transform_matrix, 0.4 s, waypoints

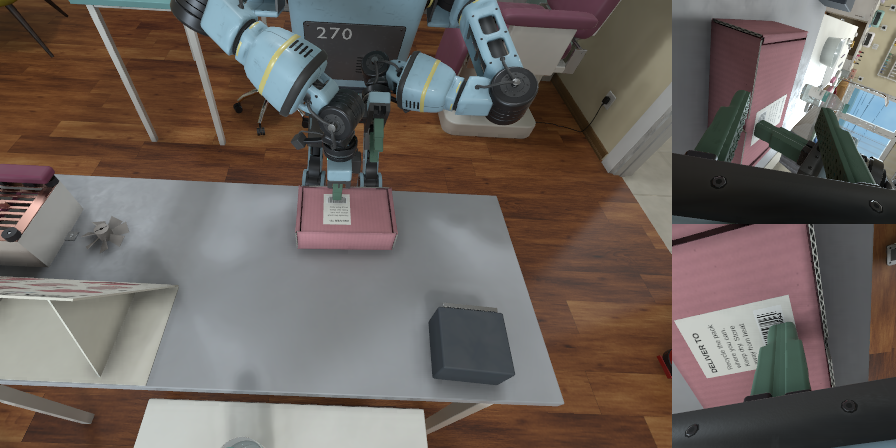R 527 -28 95, 4 1 -100, -100 -3 -4, 0. L 437 59 146, 90 2 -44, 44 1 90, 55. Base. Camera 1061 -42 693, -60 2 -80, -3 100 4
right matrix: 0.034 -0.999 0.040 0.527 -0.999 -0.033 0.006 -0.028 -0.005 -0.040 -0.999 0.095; gripper: 0.000
left matrix: -0.021 0.437 0.899 0.437 1.000 0.014 0.017 0.059 -0.005 0.900 -0.437 0.146; gripper: 0.055
base: 0.000 0.000 0.000

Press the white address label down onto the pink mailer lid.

right matrix: 0.035 -0.999 0.035 0.533 -0.999 -0.034 0.022 -0.035 -0.021 -0.035 -0.999 0.131; gripper: 0.040
left matrix: -0.022 0.438 0.899 0.438 1.000 0.014 0.017 0.059 -0.005 0.899 -0.438 0.145
